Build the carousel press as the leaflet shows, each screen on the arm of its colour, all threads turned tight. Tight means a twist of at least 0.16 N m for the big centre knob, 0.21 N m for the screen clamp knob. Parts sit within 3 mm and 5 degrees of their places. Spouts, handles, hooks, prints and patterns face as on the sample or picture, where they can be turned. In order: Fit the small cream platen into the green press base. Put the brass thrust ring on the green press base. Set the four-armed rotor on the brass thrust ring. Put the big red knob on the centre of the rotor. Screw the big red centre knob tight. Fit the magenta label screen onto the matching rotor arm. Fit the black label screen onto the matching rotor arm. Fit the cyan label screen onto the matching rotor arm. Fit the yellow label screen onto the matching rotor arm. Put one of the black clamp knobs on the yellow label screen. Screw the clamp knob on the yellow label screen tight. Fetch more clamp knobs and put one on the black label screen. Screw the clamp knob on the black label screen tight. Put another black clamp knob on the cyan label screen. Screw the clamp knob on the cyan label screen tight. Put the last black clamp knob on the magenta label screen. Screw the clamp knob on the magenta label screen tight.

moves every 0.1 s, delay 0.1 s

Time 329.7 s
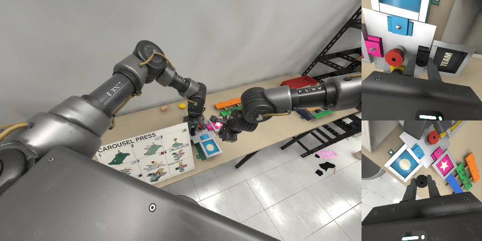C552 R549636331497594534514467593027e600536295 L515662353500600500405500468028e469551345 E520552

L501500500500458500500
L500500500500448500500
L499500500500442499500
L499500500500441499500
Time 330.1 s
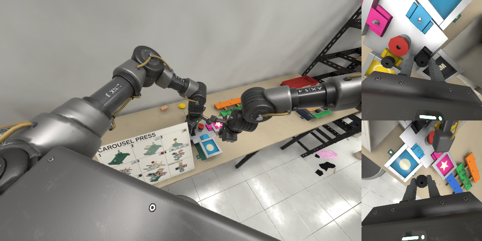C552 R549636331497594534514467593027e600536295 L515662353500600500450500413038e465557346 E520552

L499500500500442500500
L500500499500442500500
L501500499500442500500
L500500500500441500500
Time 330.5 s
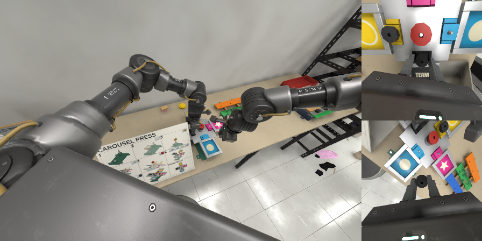C552 R549636331497594534514467593027e600536295 L515662353500600500530500405038e462563347 E520552

L500500500500442500500
L500500499500442500500
L500500499500442500500e496511499
L500500500500441500500e500502500
